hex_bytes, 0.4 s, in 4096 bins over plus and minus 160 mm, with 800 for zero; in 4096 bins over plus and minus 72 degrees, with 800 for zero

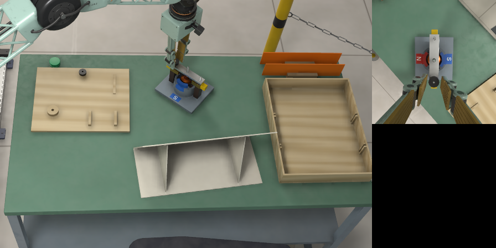R 131 1598 1328, 0 100 -1, -68 0 -73, 37. Base. Camera 1740, 9 83 55, 99 -10 0

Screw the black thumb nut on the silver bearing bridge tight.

800800800800800800E99800800800
